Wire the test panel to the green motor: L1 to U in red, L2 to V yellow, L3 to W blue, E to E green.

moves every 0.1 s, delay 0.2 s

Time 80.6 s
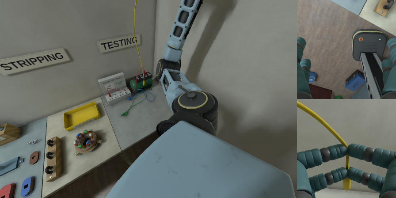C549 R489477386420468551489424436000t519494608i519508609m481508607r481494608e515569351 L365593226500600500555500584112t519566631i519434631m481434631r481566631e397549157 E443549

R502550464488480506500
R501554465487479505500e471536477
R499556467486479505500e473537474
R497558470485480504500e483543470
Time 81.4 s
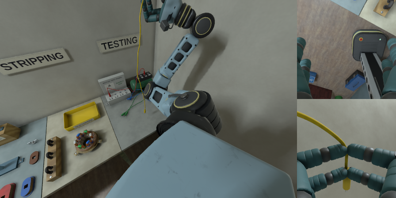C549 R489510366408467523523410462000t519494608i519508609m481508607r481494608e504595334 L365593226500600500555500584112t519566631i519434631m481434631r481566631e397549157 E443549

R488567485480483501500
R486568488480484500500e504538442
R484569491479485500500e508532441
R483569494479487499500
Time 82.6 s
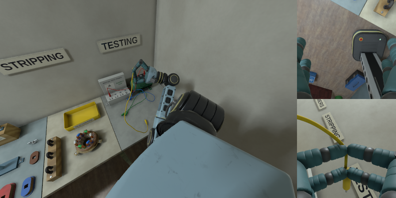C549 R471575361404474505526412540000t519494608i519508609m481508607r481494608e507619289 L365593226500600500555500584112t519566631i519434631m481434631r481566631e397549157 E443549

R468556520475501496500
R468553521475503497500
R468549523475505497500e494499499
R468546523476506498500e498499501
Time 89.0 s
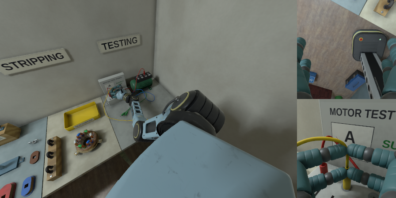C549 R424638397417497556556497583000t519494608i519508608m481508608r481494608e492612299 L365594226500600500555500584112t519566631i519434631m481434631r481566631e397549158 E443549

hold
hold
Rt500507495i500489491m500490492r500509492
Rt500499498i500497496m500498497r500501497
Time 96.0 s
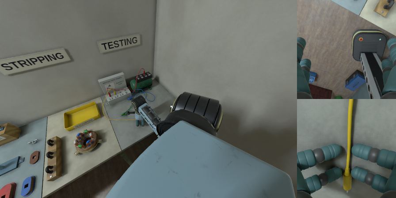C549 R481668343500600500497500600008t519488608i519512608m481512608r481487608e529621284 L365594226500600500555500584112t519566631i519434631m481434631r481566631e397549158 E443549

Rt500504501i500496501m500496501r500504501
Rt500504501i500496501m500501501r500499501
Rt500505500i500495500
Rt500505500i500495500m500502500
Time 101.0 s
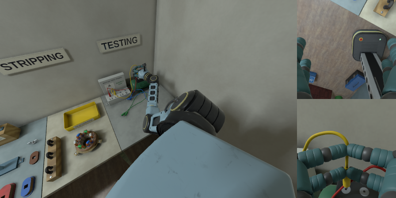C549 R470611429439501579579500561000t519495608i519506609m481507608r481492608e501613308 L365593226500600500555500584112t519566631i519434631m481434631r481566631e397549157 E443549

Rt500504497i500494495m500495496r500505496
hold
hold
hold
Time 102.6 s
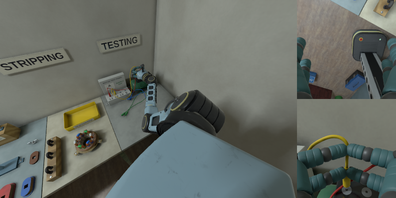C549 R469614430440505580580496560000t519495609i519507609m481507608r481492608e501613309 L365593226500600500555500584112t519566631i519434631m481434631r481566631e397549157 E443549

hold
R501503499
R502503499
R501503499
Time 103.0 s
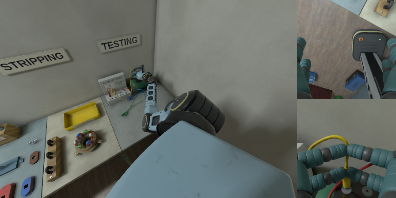C549 R469615430440506580580496560000t519495609i519507609m481507608r481492608e501613309 L365593226500600500555500584112t519566631i519434631m481434631r481566631e397549157 E443549

hold
Rt500505496i500492494m500493495r500507495
R501501500i500491493m500492494r500508494
Rt500507495i500489492m500491493r500510493
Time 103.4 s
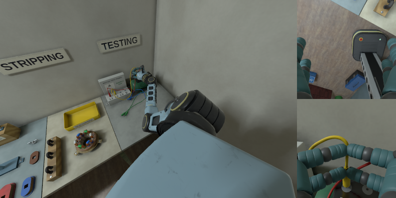C549 R469616430440506580580496560000t519495609i519507609m481507608r481492608e501613310 L365593226500600500555500584112t519566631i519434631m481434631r481566631e397549157 E443549

Rt500507494i500488491m500490492r500511492
Rt500508494i500487490m500488491r500512491
Rt500509493i500487489m500488490r500513490
R501502500
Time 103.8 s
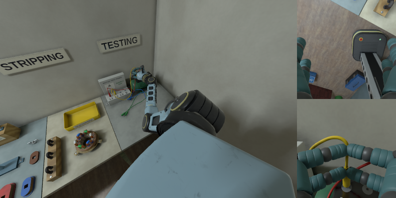C549 R469616430440506580580496560000t519495609i519506609m481507608r481492609e501613309 L365593226500600500555500584112t519566631i519434631m481434631r481566631e397549157 E443549

R502505500
R502509500
R502513500
R501515501
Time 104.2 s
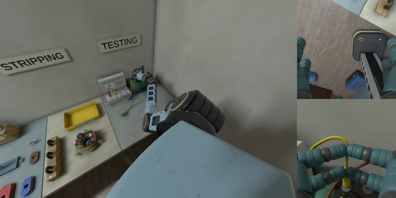C549 R469617430440506580580496560000t519495608i519506609m481507608r481492609e502613310 L365593226500600500555500584112t519566631i519434631m481434631r481566631e397549157 E443549

R501514502
R500512502
R499512503
hold
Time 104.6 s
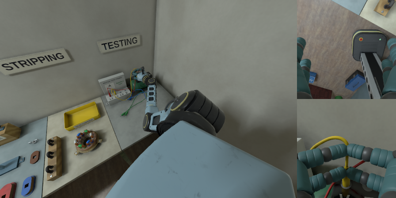C549 R469618432440505580580496560000t519495608i519506609m481507608r481492609e502613312 L365594227500600500555499584112t519566631i519434631m481434631r481566631e397549159 E443549

hold
hold
R500506502e496499498
R500501501
R500499501
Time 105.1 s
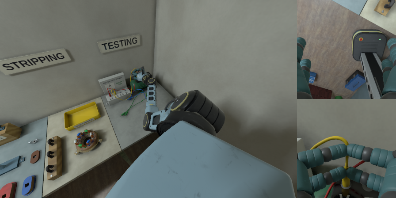C549 R469618432441505580580496560000t519495608i519506609m481507608r481492609e501612313 L365594227500600500555499584112t519566631i519434631m481434631r481566631e396549160 E443549

R500497501
R500496501
hold
R501496500
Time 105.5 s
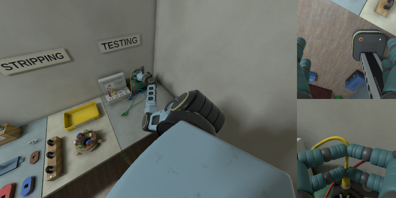C549 R469618430440507580580496560000t519495608i519506609m481507608r481492609e501612310 L365594226500600500555500584112t519566631i519434631m481434631r481566631e397549158 E443549

hold
hold
hold
Rt500508494m500489491r500512490
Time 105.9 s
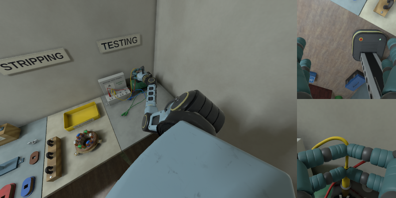C549 R469618430440506580580497560000t519495608i519506609m481507608r481492609e501612309 L365593226500600500555500584112t519566631i519434631m481434631r481566631e397549157 E443549

Rt500501497i500494494m500495495r500506494
Rt500492500i500506499m500506500r500495499
Rt500486500i500512500m500512501r500489500
Rt500487501i500514501m500513502r500488501
Ri500510501
Ri500504501m500504501
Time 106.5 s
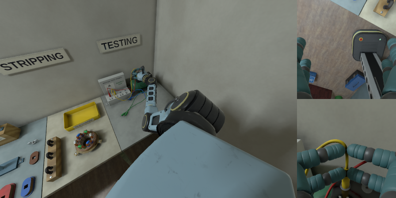C549 R469617430440506580580496560011t519486609i519513608m481513608r481487608e501612309 L365593226500600500555500584112t519566631i519434631m481434631r481566631e397549157 E443549

Rt500499500i500501500r500499500
R501500498499500499500t500501500
R504497494496499497500t500501500
R508495489492498494500
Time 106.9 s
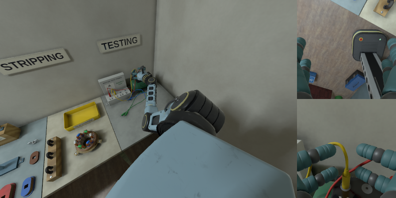C549 R469617430440506580580496560023t519480609i519520609m481519609r481481609e501612309 L365594226500600500555500584112t519566631i519434631m481434631r481566631e397549157 E443549

R513494484488496491500
R517496481485496488500
R520500479482495487500
R521505479481496485500
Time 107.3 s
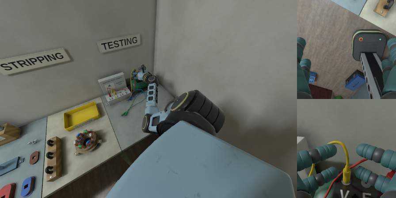C549 R471616427439517577578496563022t519481609i519519609m481519609r481481609e502613308 L365594226500600500555500584112t519566631i519434631m481434631r481566631e397549157 E443549

R522511479481496485500
R522516479481496484500
R521521479481496484500
R521527479481496483500
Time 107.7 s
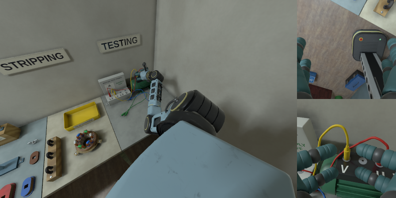C549 R477619420440541569574497567022t519481609i519519609m481519609r481481609e505614308 L365594226500600500555500584112t519566631i519434631m481434631r481566631e397549157 E443549

R521532480481496483500
R522538481481496483500
R521543482481497483500
R521546483482497483500
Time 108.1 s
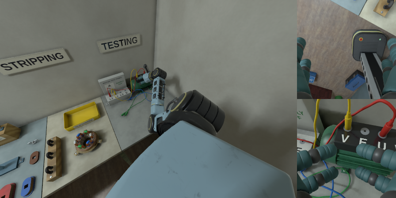C549 R484628413447564555571498571022t519481609i519519609m481519609r481481609e510615310 L365594226500600500555500584112t519566631i519434631m481434631r481566631e397549157 E443549

R520546484483498484500
R518544485484499485500
R516538487486500486500
R515533488488500488500
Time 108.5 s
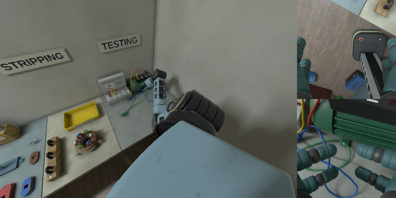C549 R491643408459582539568499573022t519481609i519519609m481519609r481481609e514615312 L365594226500600500555500584112t519566631i519434631m481434631r481566631e397549157 E443549

R514525489489501489500
R512518490491502491500
R508510493494501494500
hold
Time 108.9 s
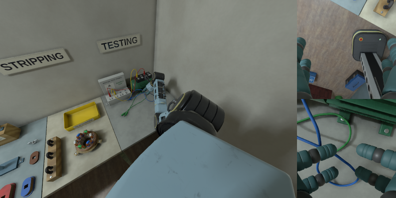C549 R496654403472592526569500572022t519481609i519519609m481519609r481481609e515615313 L365594226500600500555500584112t519566631i519434631m481434631r481566631e397549157 E443549

hold
hold
hold
R500508493
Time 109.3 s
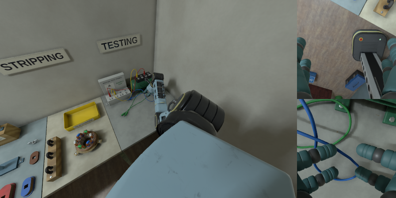C549 R497656402475594524569500572022t519481609i519519609m481519609r481481609e516614313 L365594226500600500555500584112t519566631i519434631m481434631r481566631e397549157 E443549

R501516488
R501523486
R501523488
R501520493
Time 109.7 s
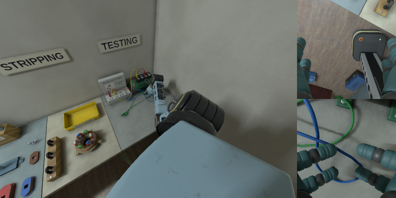C549 R497660400475594524569500572022t519481609i519519609m481519609r481481609e516616311 L365594226500600500555500584112t519566631i519434631m481434631r481566631e397549157 E443549

R501516496
R506510495
R512505493499499499500
R519502490
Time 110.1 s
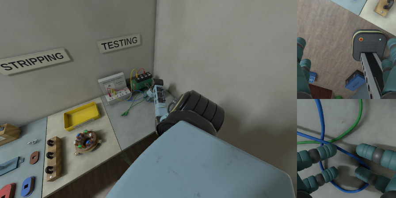C549 R497666398475594524569500572022t519481609i519519609m481519609r481481609e516617308 L365594226500600500555500584112t519566631i519434631m481434631r481566631e397549157 E443549

R524501488499498499500
R531500484499497499500
R538500481499497499500
R542500479499497499500
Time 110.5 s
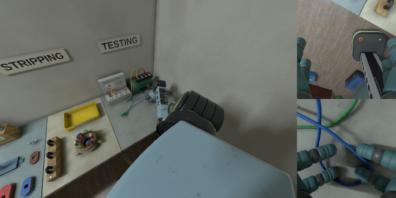C549 R505666394476594522567500574022t519481609i519519609m481519609r481481609e520618306 L365594226500600500555500584112t519566631i519434631m481434631r481566631e397549157 E443549

R544500477498497498500
R542501473498496498500
R539501469498496498500
R535500465499496498500
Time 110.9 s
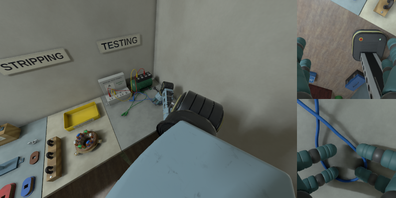C549 R517666387476595520565500576022t519481609i519519609m481519609r481481609e526620300 L365594226500600500555500584112t519566631i519434631m481434631r481566631e397549157 E443549

R533500462498496499500
R531500461498496499500
R531501460498496498500
R531501460
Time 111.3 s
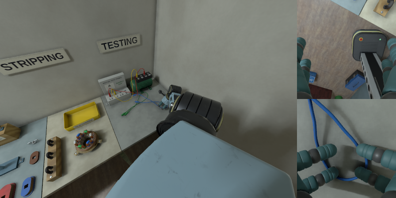C549 R529666374477596518561500579022t519481609i519519609m481519609r481481609e532621290 L365594226500600500555500584112t519566631i519434631m481434631r481566631e397549157 E443549

R531501459499497498500
R531501459498496498500r500500501
R530501459
R531501460498496499500
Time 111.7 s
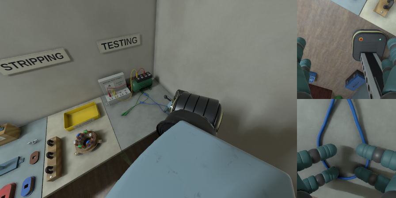C549 R538666363479596516559499581022t519481609i519519609m481519609r481481609e536620279 L365594226500600500555500584112t519566631i519434631m481434631r481566631e397549157 E443549

R529500462498496499500
R520498473
R509494487
R499486500
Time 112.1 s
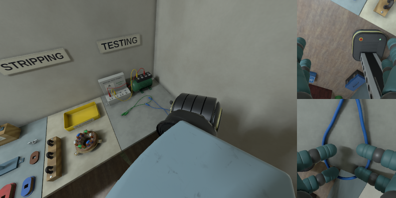C549 R547666351479597514555500583022t519481609i519519609m481519609r481481609e539618270 L365594226500600500555500584112t519566631i519434631m481434631r481566631e397549158 E443549

R492479507
R486473513500500500500
R483472515
R487479513
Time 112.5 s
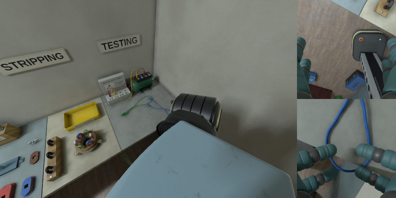C549 R545661352480597513555500584022t519481609i519519609m481519609r481481610e539618271 L365594226500600500555500584112t519566631i519434631m481434631r481566631e397549158 E443549

hold
R497495503
hold
hold
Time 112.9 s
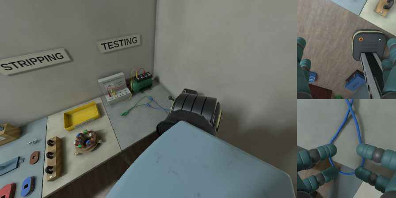C549 R541656355480597513555500584022t519481609i519519609m481519609r481481610e539619275 L365594226500600500555500584112t519566631i519434631m481434631r481566631e397549157 E443549

hold
R499501501501494499500
R498502503502488498500
R496502504503482497500
R495502505503479496500
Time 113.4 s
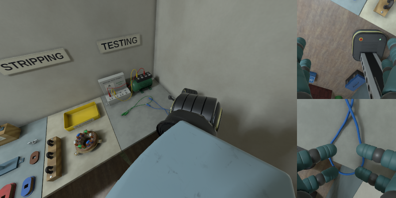C549 R541656356480597513552499585022t519481609i519519609m481519609r481481610e540619275 L365594226500600500555500584112t519566631i519434631m481434631r481566631e397549158 E443549

R493502506503477496500
R493502506503476496500
R493502505503476496500
R492502505503475496500
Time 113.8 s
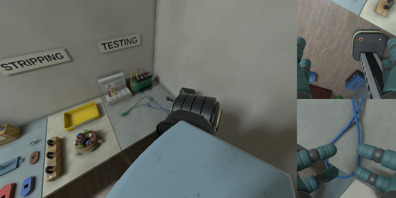C549 R538656357481598511528494596022t519481609i519519609m481519609r481481610e544618277 L365594226500600500555500584112t519566631i519434631m481434631r481566631e397549158 E443549

R492501505503475496500
R492501505504475497500
R492501505504476497500
R492501505503476497500
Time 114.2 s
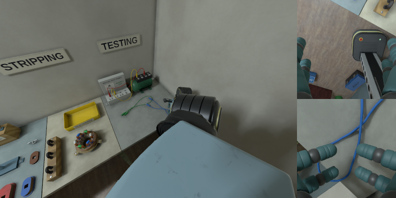C549 R536657359483598510500490600022t519481609i519519609m481519609r481481610e548617279 L365594226500600500555500584112t519566631i519434631m481434631r481566631e397549157 E443549

R491500505503476496500
R491500505503475496500
R491500505503475497500
R491500504502475497500
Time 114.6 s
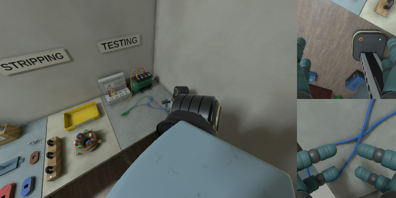C549 R533657361484598509477487596022t519481609i519519609m481519609r481481610e552615281 L365594226500600500555500584112t519566631i519434631m481434631r481566631e397549157 E443549

R491500504502476497500e508497511
R490500504502476497500
R490500504503476497500
R490500505503475497500
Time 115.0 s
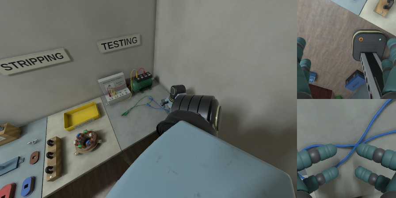C549 R530657362486599507451486586022t519481609i519519609m481519609r481481610e555614285 L365594226500600500555500584112t519566631i519434631m481434631r481566631e397549157 E443549

R490500504502475497500
R489499504502475497500
R489499504502475497500
R489499504502475497500
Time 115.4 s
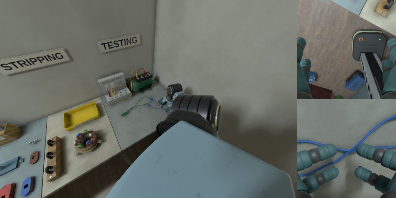C549 R526657364488599506429487569022t519481609i519519609m481519609r481481610e558612289 L365593226500600500555500584112t519566631i519434631m481434631r481566631e397549157 E443549

R489499504502475497500
R489499504502476497500
R489499504501476498500
R489499504501476498500
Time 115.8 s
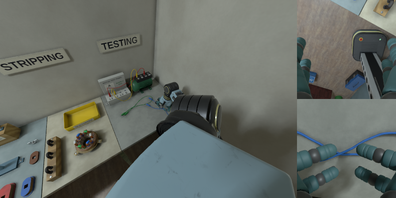C549 R523657365490599505412488546022t519481609i519519609m481519609r481481610e561610294 L365593226500600500555500584112t519566631i519434631m481434631r481566631e397549157 E443549

R489499504501475498500
R489499504502475497500
R488499504501475497500
R488500504501475498500
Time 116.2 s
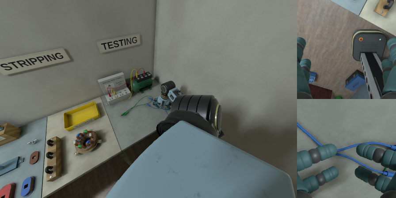C549 R519657367491600504403491520022t519481609i519519609m481519609r481481610e563607299 L365593226500600500555500584112t519566631i519434631m481434631r481566631e397549157 E443549

R488500504501475498500
R488500504501475498500
R488500503501475498500
R489500503501475498500
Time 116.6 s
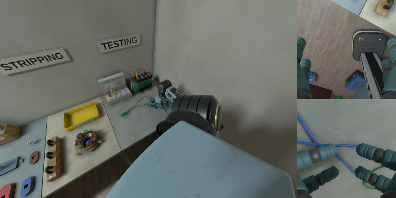C549 R514657368494600503401494489022t519481609i519519609m481519609r481481610e564605305 L365593226500600500555500584112t519566631i519434631m481434631r481566631e397549157 E443549

R489500503500475498500
R488500504500475498500e496494517
R488501504500475498500
R488501504500476498500
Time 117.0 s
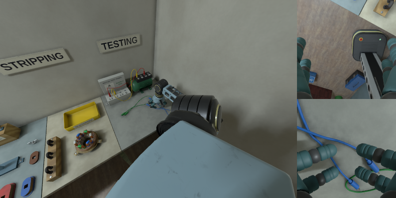C549 R511657369495600502406496465022t519481609i519519609m481519609r481481610e563602311 L365593226500600500555500584112t519566631i519434631m481434631r481566631e397549157 E443549

R489501504500475498500
R489502504500475498500
R489502504500475498500
R489503504500476498500
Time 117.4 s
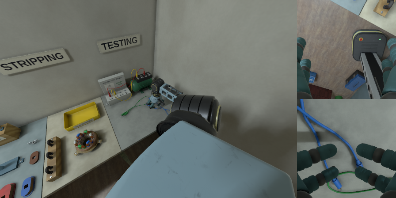C549 R507658371498600501422499438022t519481609i519519609m481519609r481481610e562600316 L365594226500600500555500584112t519566631i519434631m481434631r481566631e397549157 E443549

R490503504500478498500
R492503503499482499500
R495501502499488499500
hold
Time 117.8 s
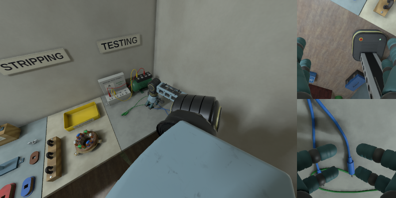C549 R503659372500600500438500422022t519481609i519519609m481519609r481481610e560598321 L365594226500600500555500584112t519566631i519434631m481434631r481566631e397549157 E443549

hold
hold
hold
R500505499501500501500
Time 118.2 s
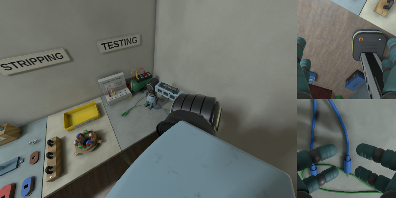C549 R502660373501600500444500417022t519481609i519519609m481519609r481481610e560597322 L365594226500600500555500584112t519566631i519434631m481434631r481566631e397549157 E443549

R500510499
R500517498
R500520498
R500520499
